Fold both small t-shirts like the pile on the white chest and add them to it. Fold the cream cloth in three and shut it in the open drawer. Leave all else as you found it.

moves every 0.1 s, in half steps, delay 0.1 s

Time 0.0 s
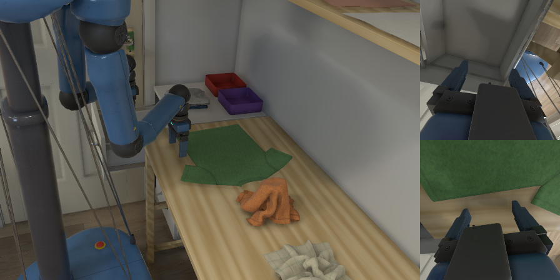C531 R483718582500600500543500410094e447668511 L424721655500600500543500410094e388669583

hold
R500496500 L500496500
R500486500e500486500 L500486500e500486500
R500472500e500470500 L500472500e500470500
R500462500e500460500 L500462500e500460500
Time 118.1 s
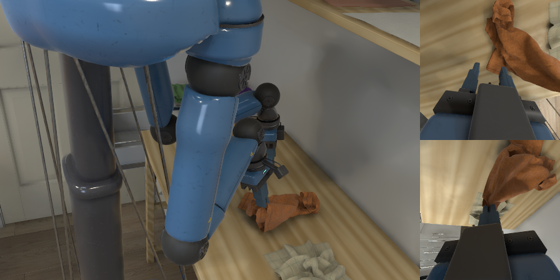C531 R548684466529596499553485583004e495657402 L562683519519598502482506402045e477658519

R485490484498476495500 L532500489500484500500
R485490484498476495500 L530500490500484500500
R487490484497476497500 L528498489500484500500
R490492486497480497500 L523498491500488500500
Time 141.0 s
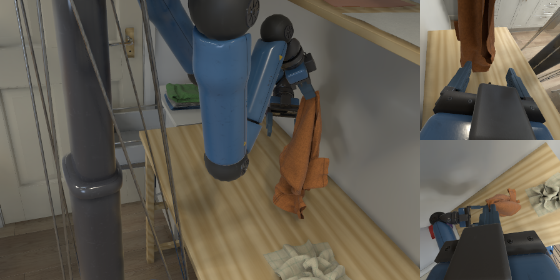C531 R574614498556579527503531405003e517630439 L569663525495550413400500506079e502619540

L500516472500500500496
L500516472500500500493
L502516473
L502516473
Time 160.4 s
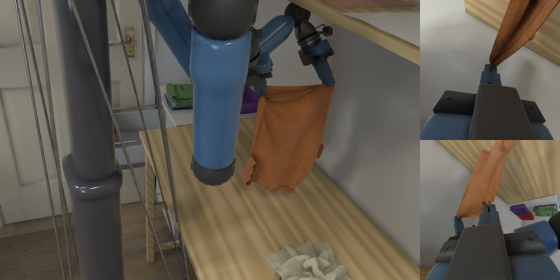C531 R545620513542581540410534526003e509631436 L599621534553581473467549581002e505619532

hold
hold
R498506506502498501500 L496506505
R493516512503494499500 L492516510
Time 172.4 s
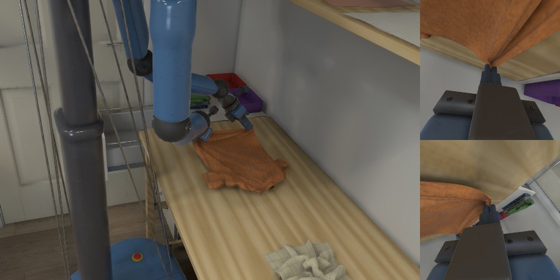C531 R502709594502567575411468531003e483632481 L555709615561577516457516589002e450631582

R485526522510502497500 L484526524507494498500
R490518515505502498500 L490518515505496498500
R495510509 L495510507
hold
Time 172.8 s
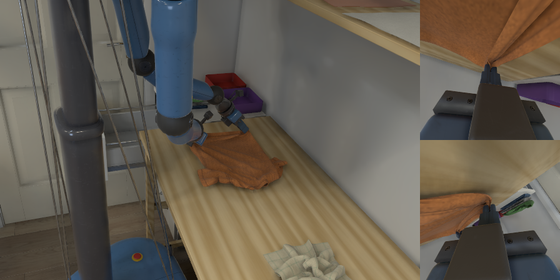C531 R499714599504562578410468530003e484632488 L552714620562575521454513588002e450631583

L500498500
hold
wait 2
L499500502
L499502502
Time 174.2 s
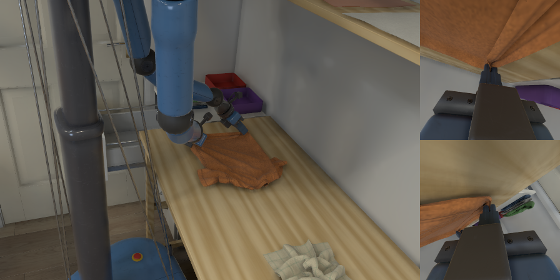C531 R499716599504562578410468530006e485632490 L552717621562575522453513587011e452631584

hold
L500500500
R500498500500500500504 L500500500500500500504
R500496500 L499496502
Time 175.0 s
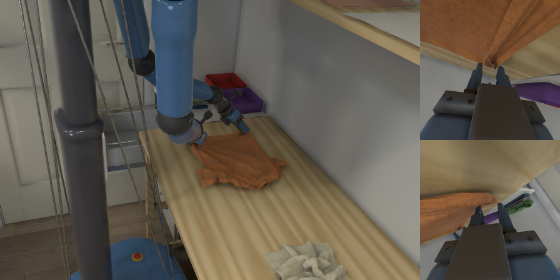C531 R499713599504562579410467530034e484632489 L551713622562575522453513587036e450631583

R503476493500498500503 L493440508499496502500
R501492498 L494462504
L499488502
hold
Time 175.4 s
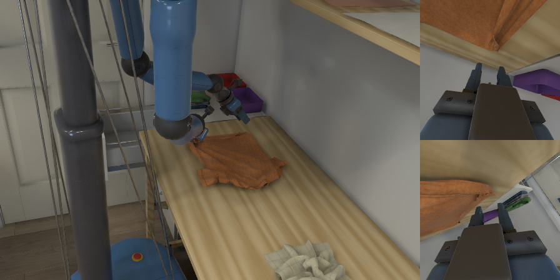C531 R499708598503562579410467529034e483632484 L550703623561576522452513587036e445632581

hold
hold
hold
hold
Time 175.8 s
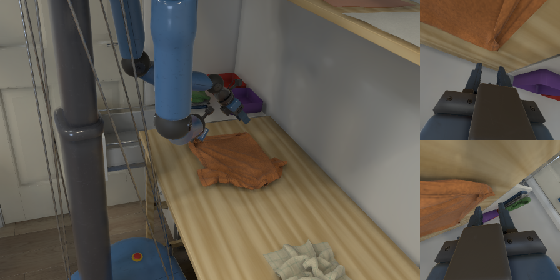C531 R499708598503562579410467529037e483632484 L550704623561576522452513587036e445632581

hold
R505490487491490495503 L494490504495490507503
R513482473483478489500 L486482510491480514504
R515478467479474488500 L481478510492476516500
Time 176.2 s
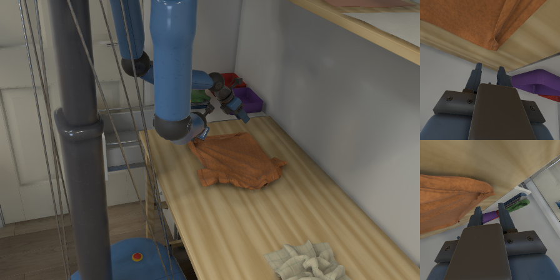C531 R500707596500565576407471525037e483632483 L549702624557579524447514584036e445632581

R514478469479474488505 L482478508492476516505
R514478469481474488500 L482476508492476516500
R514478469481474488500 L482478508490476515500
R517478468480474486500 L484478509490476515500
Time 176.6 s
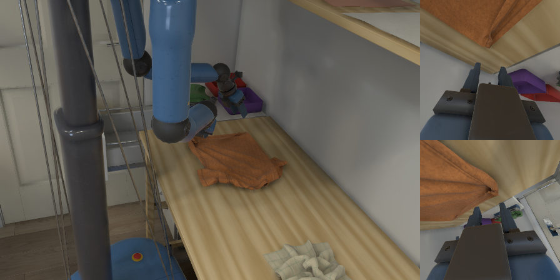C531 R503702589492576564402483509042e482632480 L545697626542586527431511571042e446632582

R517478468479476488503 L482478508492478516503
R517478468479476488500 L482478508492478516500
R517478468481474488500 L482478508490476515500
R517480466483472489500 L483478506489476513500
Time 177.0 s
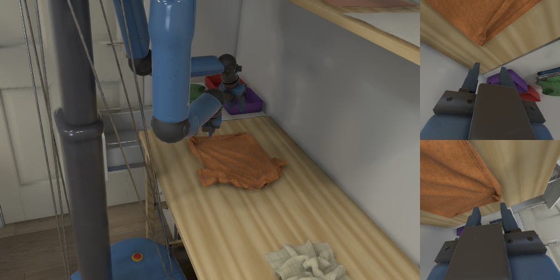C531 R507697581489586549401493491045e482632480 L541692628527593527418507557045e450631583

R517482466485472490500 L484480503489478511500
R517484466488470491500 L485482501491480507500
R518486464490468492500 L487484501490480503500
R519488462490468492500 L487484501491480501500
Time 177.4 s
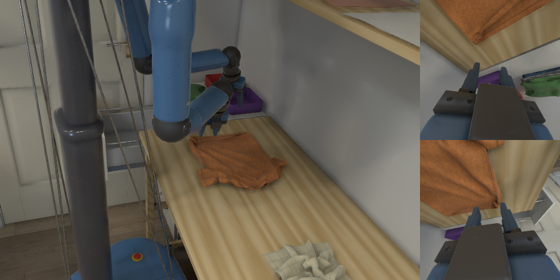C531 R511693573486592537405498469045e483632480 L538688628516596523409505542045e454630585

R518488464490468492500 L487484499490482503500
R518488464490468492500 L487484499489482502500
R521488463490468492500 L487484499489480500500
R521488463492468493500 L485484499490480503500
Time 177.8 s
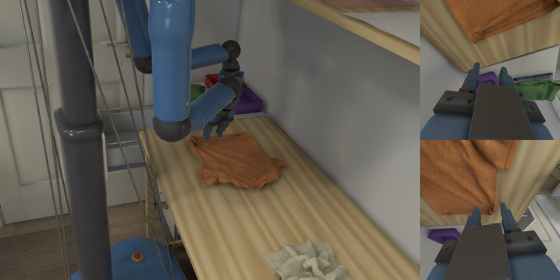C531 R515690565484595527416501446045e483632481 L535684628512598517404507527045e454630586

R519488462492468493500 L487484499490480503500
R519488462490468492500 L487484499491480501500
R521488463490466492500 L487484499490482503500
R521488463490466492500 L487484499490482503500
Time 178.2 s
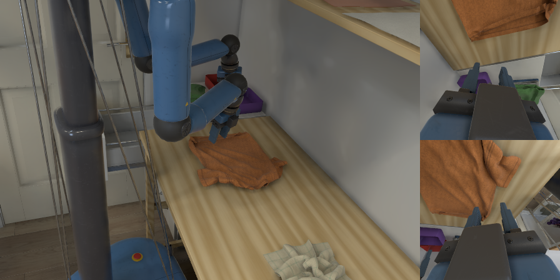C531 R520688556484597516432501427045e483632481 L532681628508599512401507511045e455630587

R521488463490468492500 L487484499491480501500
R520490465494468493500 L490486498493484502500
R517492466496468494500 L490490498496488500500
R517492468498466493500 L492492499498488499500
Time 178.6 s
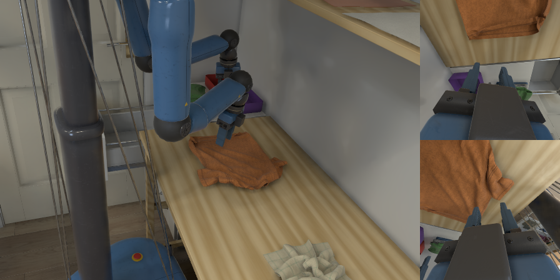C531 R524685548487599507453500412045e483632481 L529678628506600507400506498045e455630588

R517492468500466494500 L492492499500490500500
R517494468500466494500 L494492500500492500500
R516494470500466494500 L494494498500490500500
R516494470500466494500 L494494498500490500500
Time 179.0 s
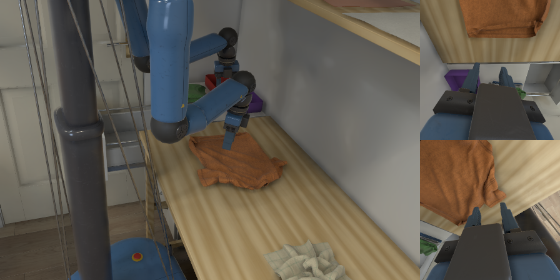C531 R528684541490599504478502403045e481632479 L528676628506600507401507490045e454630587

R514494469500466494500 L494494500499492502500
R516494470500466494500 L492494499499492502500
R517494468498466495500 L493494497500490500500
R517494468498466495500 L494494498500490500500
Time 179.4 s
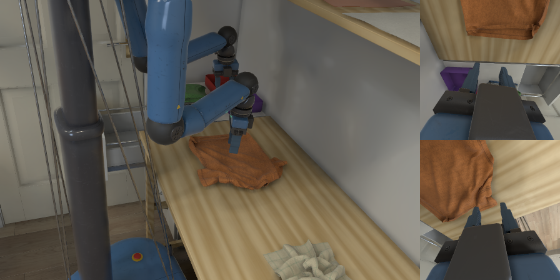C531 R531683534494600502504502400045e479632477 L526675628505600507402506483045e454630587

R516494470500466494500 L494492500500490500500
R516494470500466494500 L494492500500490500500
R516494470500468494500 L494494500500492500500
R511494476500474496500 L494496498500494500500
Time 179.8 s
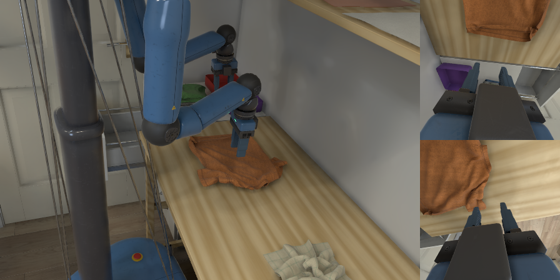C531 R535681527498600501530501405045e476632475 L525673627504600507403506475045e453630587

R508496484500482496500 L496496499500496500500
hold
R501500498500498500500
hold
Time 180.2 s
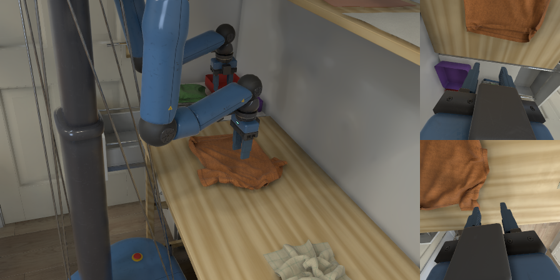C531 R536681524500600501541501409045e474632474 L524673627504600507404506473045e452630587

hold
B500499500
B503490500
B507476500
B509465501
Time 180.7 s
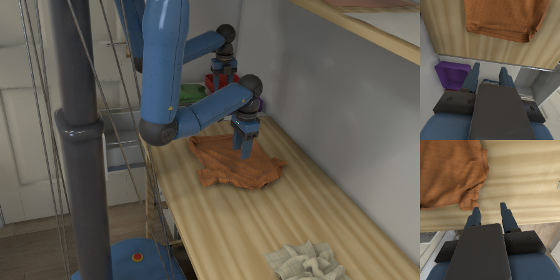C531 R537680523500600500541500409045e475632473 L525673627504600507404506473045e453630585

B509464500
B507473500
hold
hold
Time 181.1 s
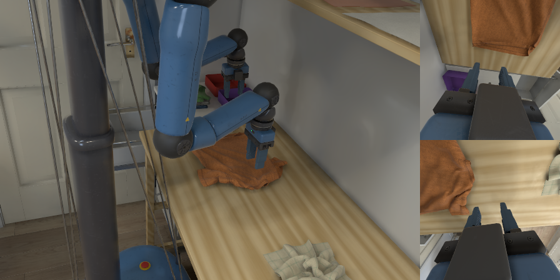C531 R548681510499600501541501409045e485632462 L536673613504600508404506473045e463630574

hold
hold
hold
hold
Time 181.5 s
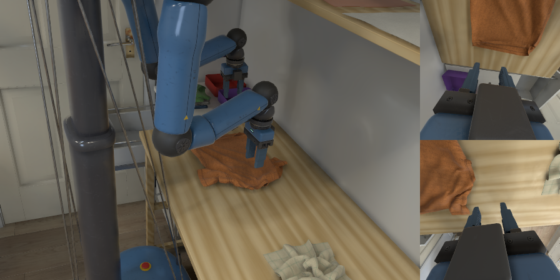C531 R546680513500600500541500409045e485632462 L533673617505600507404506473045e463630574

hold
hold
hold
hold
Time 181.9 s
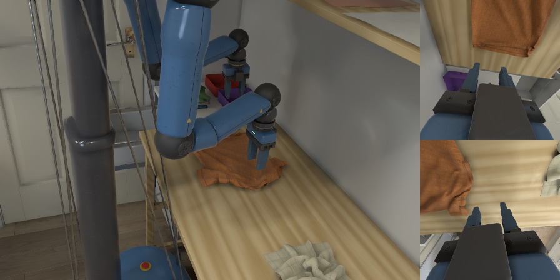C531 R548681511500600501541501409045e485632462 L536673614504600508404506473045e463630574

R490496509498492499500 L503498497 B500500500
R486496508500484500500 L519496484499498502500
R482494508500476500500 L532492472499496502500
R479494511501468498500 L539490466497494501500
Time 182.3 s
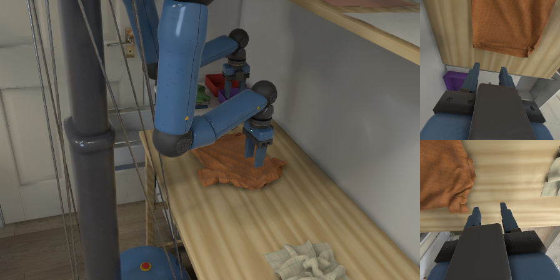C531 R545680513500600500547500412045e485632461 L536673614504600507404505472045e464630574

R475492514501466498500 L536490467497494501500
R472490517500468500500 L533490470497494501500
R471490519498468499500 L532490472497494501500
R473490520499466497500 L535490470497494501500
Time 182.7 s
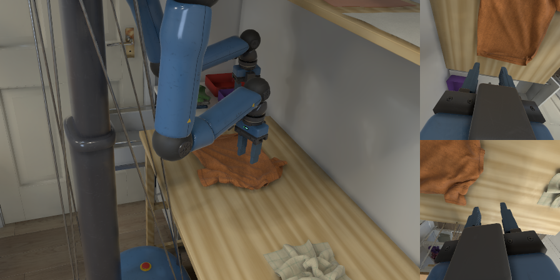C531 R540678516501600500567500426045e485631459 L545670606502600506405504468045e470629574

R474492518501466498500 L537490469497494501500
R475492514500466500500 L538490467497496501500
R475492514500468500500 L536490467497496501500
R475492516500468500500 L536492467497494501500
